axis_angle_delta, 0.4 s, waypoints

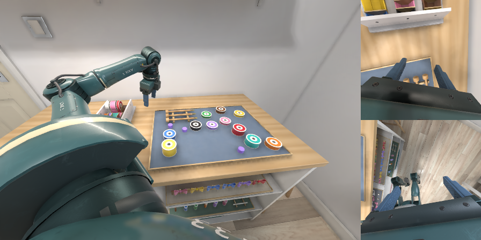R 379 -295 1107, 0 0 -100, 0 -100 0, 110. L 337 588 896, -4 25 -97, 84 54 10, 72. Base. Head 49 37. Camera 87 65 1185, 53 60 -60, 75 -66 0

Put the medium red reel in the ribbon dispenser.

left position: 7.3 -11.3 -0.1; rotation: -0.71 -0.24 -0.66 25.2
base: 0.0 0.0 0.0
